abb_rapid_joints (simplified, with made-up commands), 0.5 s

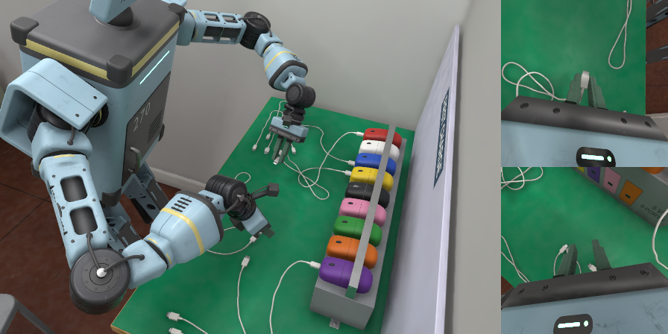R joints 70 51 -74 121 50 -62 29, 455 -148 112, 40 34 -85, 66 -75 1, 29. L joints 87 49 -94 98 105 -61 -71, 428 172 76, -18 -48 -86, -93 36 0, 14. Torso joints 485. Base. Camera 555 -798 917, -16 72 -67, 97 24 3
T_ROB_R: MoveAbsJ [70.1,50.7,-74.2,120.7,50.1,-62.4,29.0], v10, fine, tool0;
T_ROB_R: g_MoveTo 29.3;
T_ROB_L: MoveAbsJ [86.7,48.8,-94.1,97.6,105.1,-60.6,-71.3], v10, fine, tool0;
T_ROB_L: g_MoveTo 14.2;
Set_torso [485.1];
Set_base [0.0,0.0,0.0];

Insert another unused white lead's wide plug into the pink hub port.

T_ROB_R: MoveAbsJ [68.3,49.8,-79.6,117.3,58.0,-53.2,5.3], v150, fine, tool0;
T_ROB_L: MoveAbsJ [86.7,50.9,-93.7,99.9,99.6,-50.5,-50.2], v80, fine, tool0;
T_ROB_L: g_MoveTo 0.3;
Set_base [0.1,0.0,0.0];
